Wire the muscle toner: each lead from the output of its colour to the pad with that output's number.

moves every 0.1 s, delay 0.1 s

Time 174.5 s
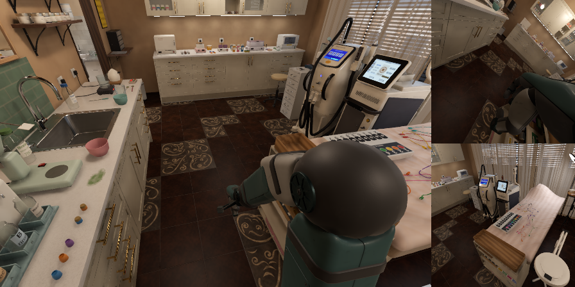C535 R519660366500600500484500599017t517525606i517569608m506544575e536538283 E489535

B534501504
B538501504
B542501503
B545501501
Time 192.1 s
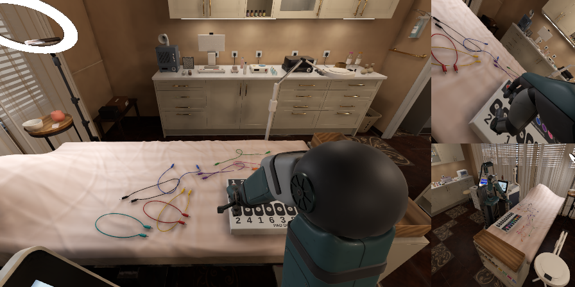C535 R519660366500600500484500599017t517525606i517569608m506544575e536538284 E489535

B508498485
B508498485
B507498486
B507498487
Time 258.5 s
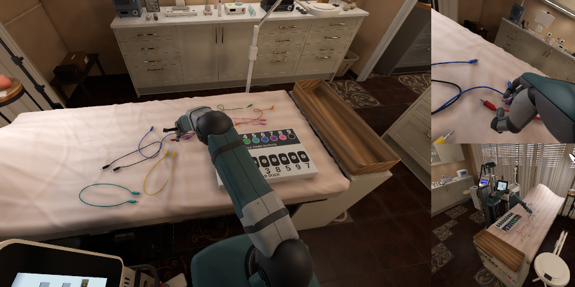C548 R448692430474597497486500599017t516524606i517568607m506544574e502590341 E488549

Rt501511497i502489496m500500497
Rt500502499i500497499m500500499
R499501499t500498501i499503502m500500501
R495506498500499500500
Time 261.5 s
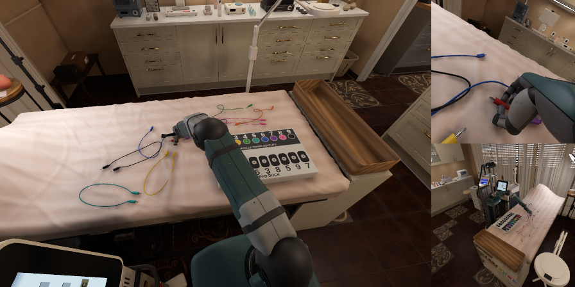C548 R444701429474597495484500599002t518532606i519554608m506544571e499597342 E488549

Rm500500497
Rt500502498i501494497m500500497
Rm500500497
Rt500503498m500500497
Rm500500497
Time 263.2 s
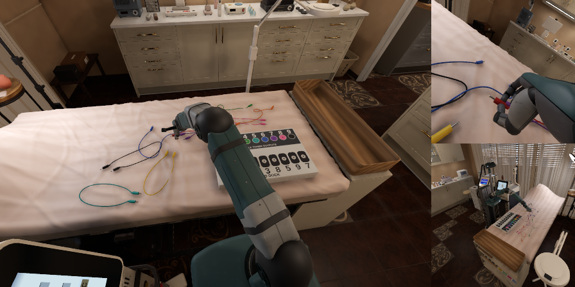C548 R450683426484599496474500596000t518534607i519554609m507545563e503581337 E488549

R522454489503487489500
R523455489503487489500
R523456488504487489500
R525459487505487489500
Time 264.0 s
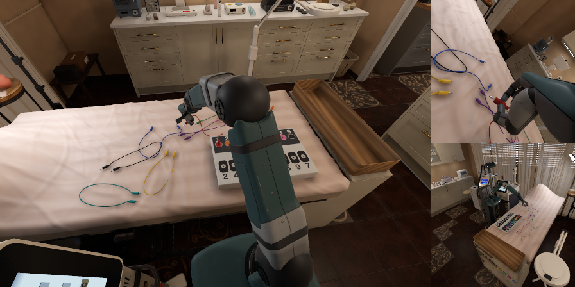C548 R475650415515598513439499579000t518534607i519554609m507545563e517551319 E488549

R545496478507490490500
R546503478508492490500
R547508478508494491500
R547510477507496492500
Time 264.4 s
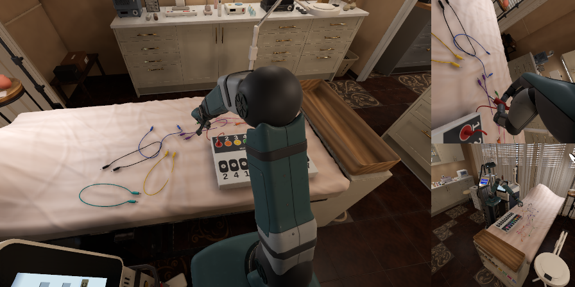C548 R492650406525593525430499572000t518534607i519554609m507545563e523545312 E488549

R546511477507497492500
R546512477508497492500
R547513478508498492500
R546515478508500492500
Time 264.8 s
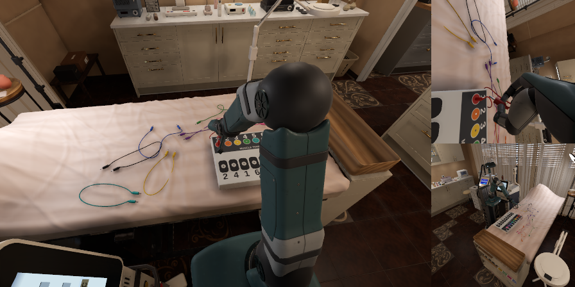C548 R512655397534586538427499568000t518534607i519554609m507545563e529540305 E488549

R546517477508501492500
R545519477507501492500
R542521479507502492500
R536523482506502493500
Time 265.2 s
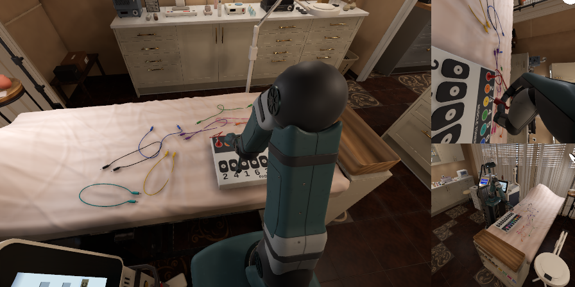C548 R533663386545575548428500569000t518534607i519554609m507545563e535541307 E488549

R527525487505502495500
R517524492503502497500
R508521497
R503514499
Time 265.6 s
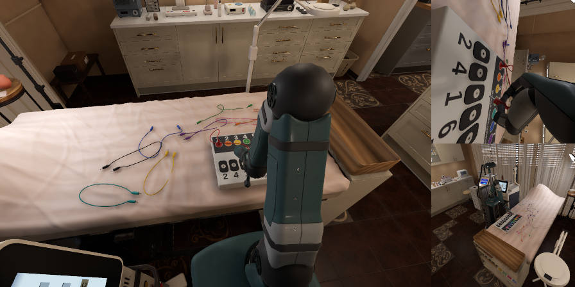C548 R540672382550571550429500571000t518534607i519554609m507545563e537545316 E488549

R501506500
hold
hold
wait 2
R498504501502498498500i506476479
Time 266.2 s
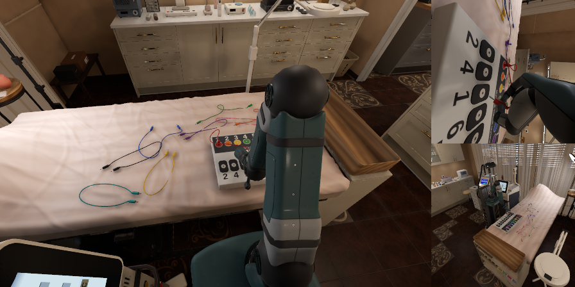C548 R541675382550571550429500571000t518534607i519554609m507545563e537548320 E488549

R497507501503497497500
R497508501503497497500
R498508502503498497500
R499508503503498498500
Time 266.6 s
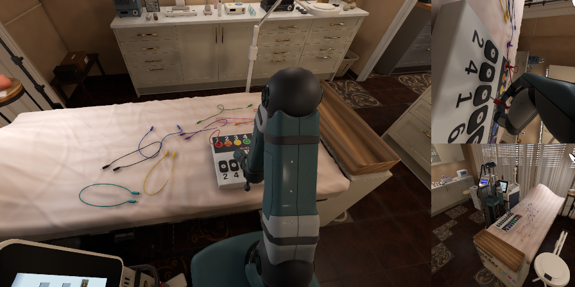C548 R540677383551566555427500568000t518534607i519554609m507545563e536552325 E488549

R499507505
R500506505
R500505504
hold
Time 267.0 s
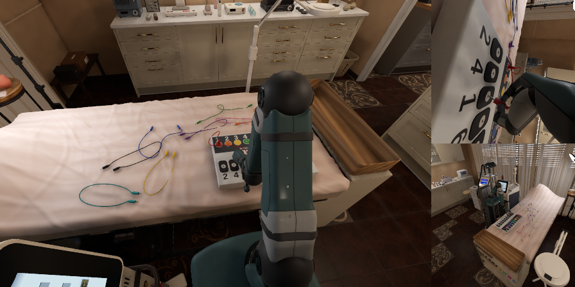C548 R539680385551565557426500567000t518534607i519554609m507545563e536555328 E488549

R500501501
hold
hold
hold
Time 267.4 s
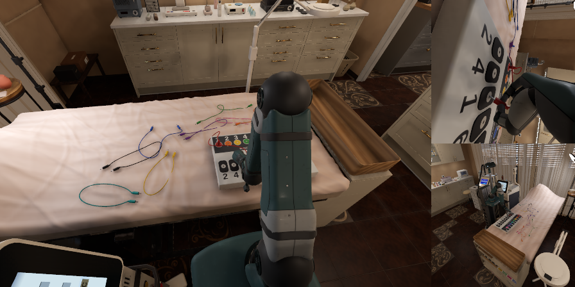C548 R539680385551565557426500567000t518534607i519554609m507545563e536556328 E488549

hold
R501502500
R500503499t501517489i505478482
R499502498t500513492i504481486m500501499
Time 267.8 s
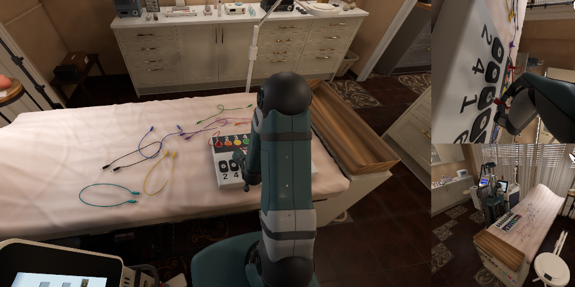C548 R539681385551565557426500567000t517534607i519554609m507545563e536556329 E488549

R497500496500499500500t500509495i503485489
R496499495t501506496i503487491
R496499494500499500500t501505497i502488492
R496499494500499500500t501504497i502489493
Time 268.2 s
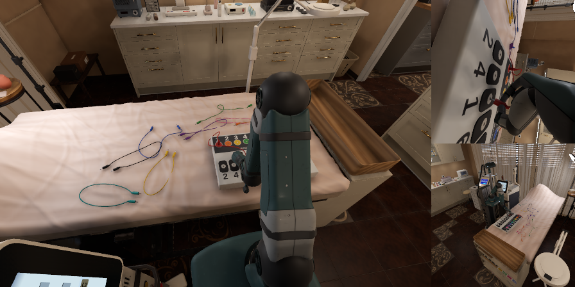C548 R538681384551565557425500566001t516534607i519554609m507546562e535556328 E488549

R497500494500499500500t500503497i502490493
R498500496t500503498i501490494
Rt500502498i500491494
hold
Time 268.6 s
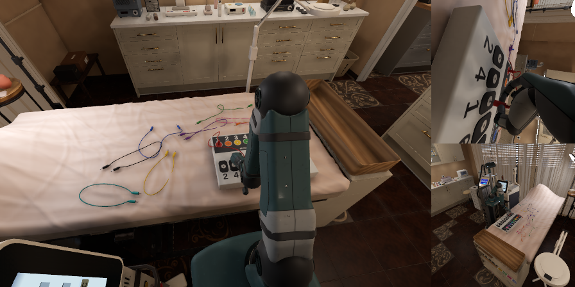C548 R537680382550564558425499566002t516533607i521554610m507546562e535555328 E488549

Rt501502498m500499501
hold
hold
hold
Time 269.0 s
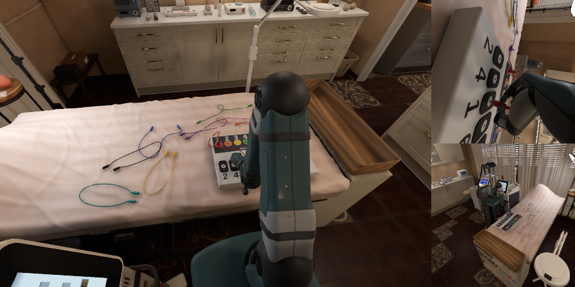C548 R537680382550564558424500566002t517533608i519554610m507545563e535555328 E488549

Rm500500501
R499501499t501507496i503487491m500500502
R498501497500499500500t502515491i505480484m500500503
R498502497t503522486i506475478m500500501
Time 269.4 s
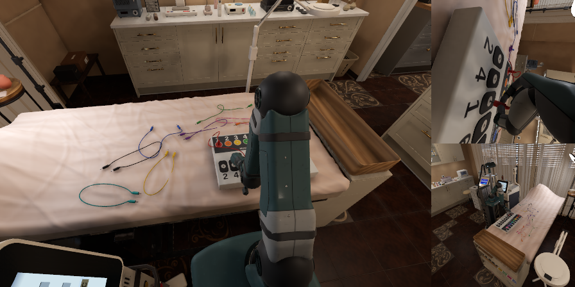C548 R537680382550564558424500565001t517533608i519554610m507545564e534555328 E488549

R499503498t503522485m500500499
R499504499t503523485i506475477
R500505499
R500505499
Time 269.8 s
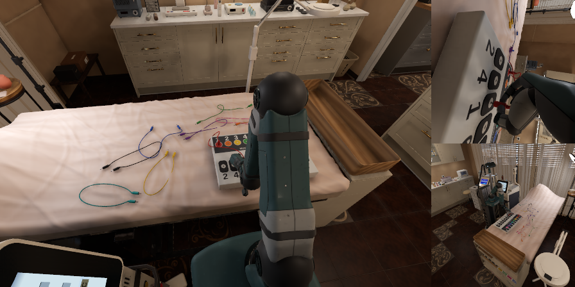C548 R536681381550564558424500565001t517533608i519554610m507545564e534556329 E488549

hold
R500503499
hold
hold
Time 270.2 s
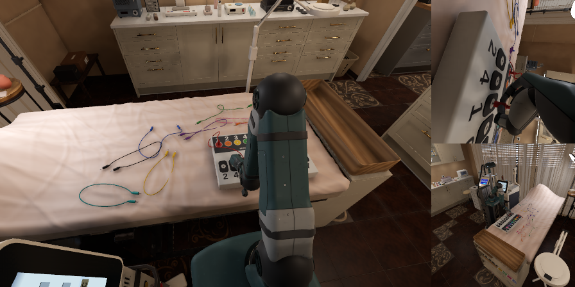C548 R536682382550564559424500565001t516533608i519554610m507544564e534557330 E488549

R500502499t502514493i503484489
R500501500500500500500t500501499i500498499
Rt500498500i500502500
R500500500t500495500i500504500
R501497501497502503500t500491500i499512499m500500502
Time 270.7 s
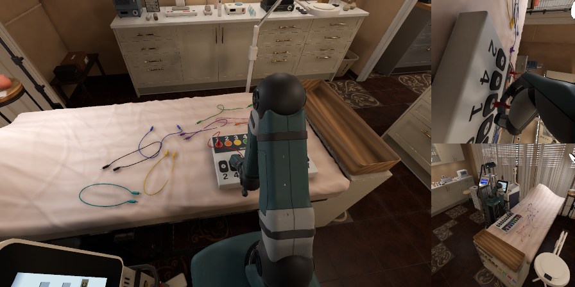C548 R536682381550564559424500565003t516532607i519555610m507544564e534557330 E488549

R503495502493505506500t501494499i499510498m500499506
R504494502491508509500t501501499i499506498m500499507
R504494502490509510500m500499507
R503494502490510511500i500499500m499500506
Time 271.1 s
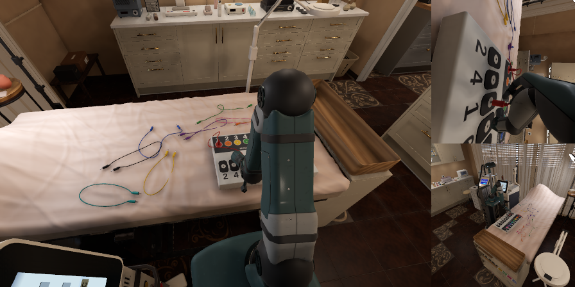C548 R537680382547574547430499571012t517527607i518565608m507543570e535552325 E488549

R503494501490511511500m499501506
R503495502491511511500
R502496502492512511500m500501503
R501497501493513511500
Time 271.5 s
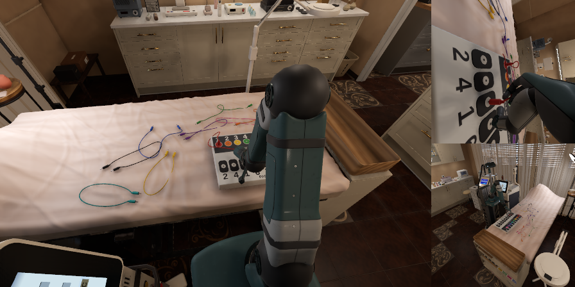C548 R538679382539588526445500583010t517529607i518565608m506544576e537547318 E488549

R501498500494513511500m500500499
R501499500494513511500m500500498
R501499501495513510500
R501499501496513510500
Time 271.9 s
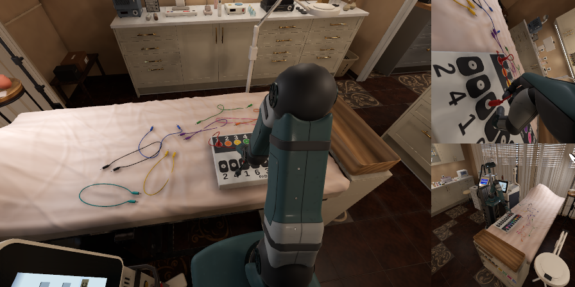C548 R538678381529595513460500592009t517530607i518564608m506544575e538546316 E488549

R501499500496514510500i499500499
R501499500497514511500
R501499500498514510500
R501499500498514510500
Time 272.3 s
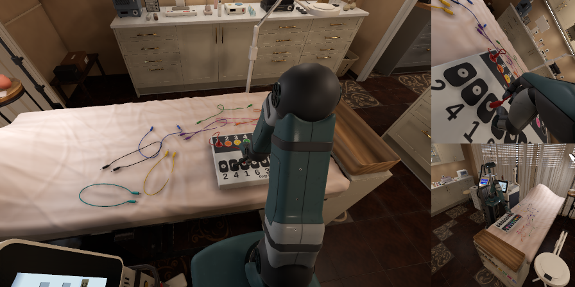C548 R538678381516599503480500598009t517529607i518564608m506544575e539545315 E488549

R500499500499514510500
R500499501500512509500
R501499500500509506500
R501499500500505504500
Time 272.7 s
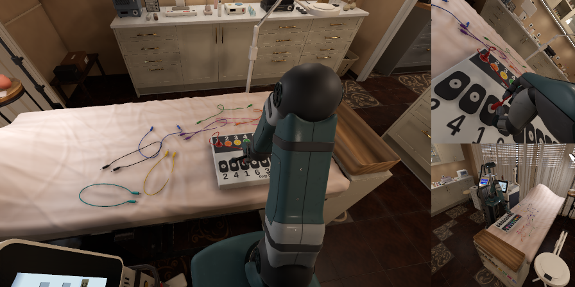C548 R537678380502600500499500600009t517529607i518564608m506544575e539545315 E488549

hold
hold
R501499501500500500500t500505500i500495500
hold
R501500500i501495500
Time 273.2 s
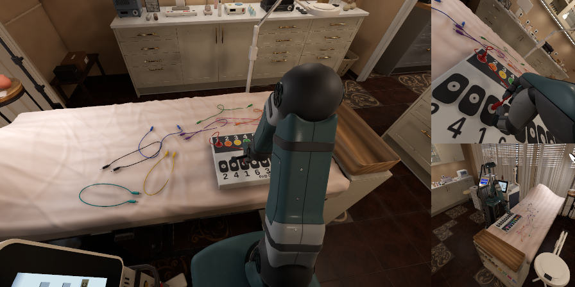C548 R537678380500600500502500600008t517530607i518563608m506544575e540545315 E488549

Ri501494500
R500501499t501502500
Ri501494500
R500503500t500502500i500494499
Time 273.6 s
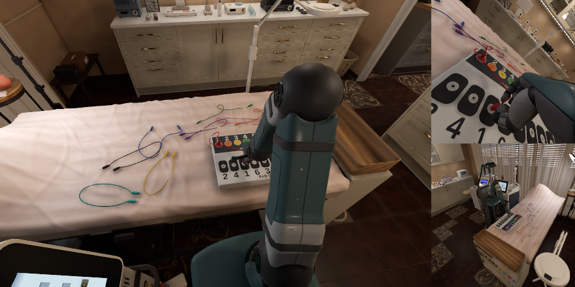C548 R537678380500600500502500600001t517535607i519557609m506544575e540545315 E488549

R500504500t500498500i501494499
R500504500i501494498
R500504500
R500505499t500505498i500496498m500500499
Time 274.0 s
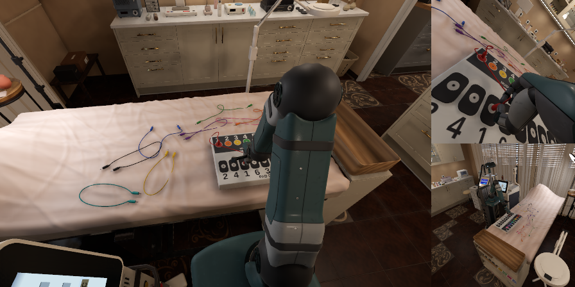C548 R537679381500600500502500600000t518534607i520552608m506544574e540546316 E488549

R500507499t501514493i502489492m500500497
R500508499t503522487i504482486
R500509499t503524484i505479483m500500497
R500510499m500500497
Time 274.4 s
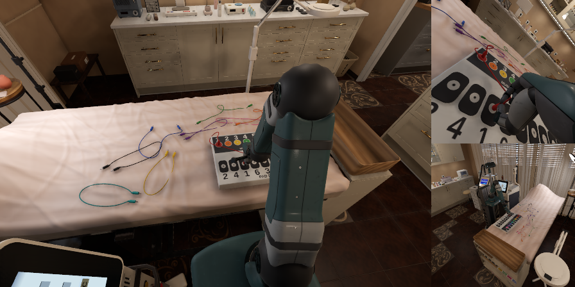C548 R537680381500600501502499600000t518534606i519552608m506544572e539547318 E488549

R500511498m500500497
R500511498m500500497
hold
Rm500500497
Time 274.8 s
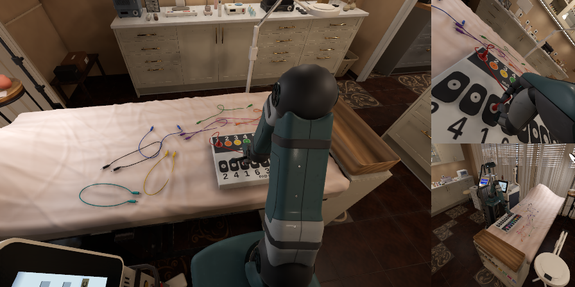C548 R537681381500600501502499600000t518535606i519553608m506544568e540547318 E488549

hold
Rm500500497
R500509499
R500510499m500500497
R499511499
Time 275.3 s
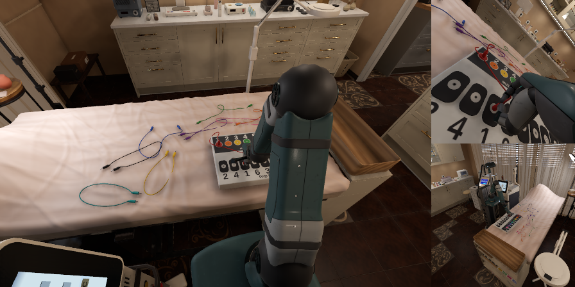C548 R537681381500600501502499600000t518535606i519553608m506544565e540547319 E488549

hold
hold
R500506499t503523485m500501500
R500502500500499500500t502514495i503488492m500500502
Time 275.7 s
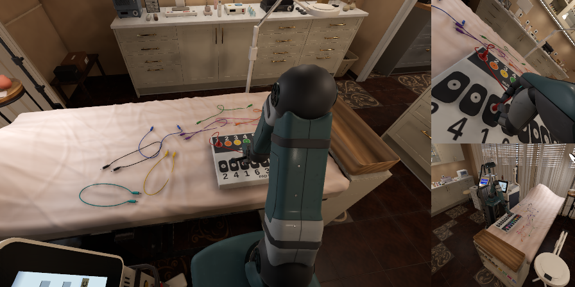C548 R537681382500600501502499600000t518535606i519553608m506544563e539547319 E488549

R500501500t499496503i499510502m500500506
Rt497480505i496525504m500498507
R500501500500500500500t497478505i497528504m500499509
R500500500t498479503i497527501m500500506
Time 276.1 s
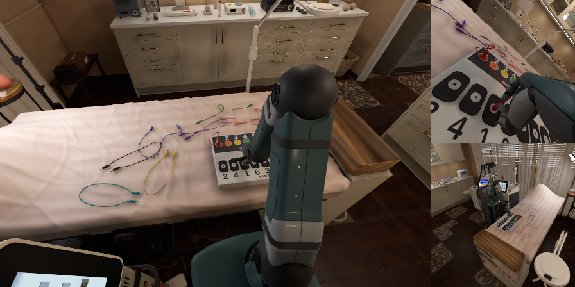C548 R537681381501600501501499600005t517532608i518561610m506544568e539547318 E488549

Ri498519499m500501504
Rt500497499i498513498
Ri499507499
Ri499502500
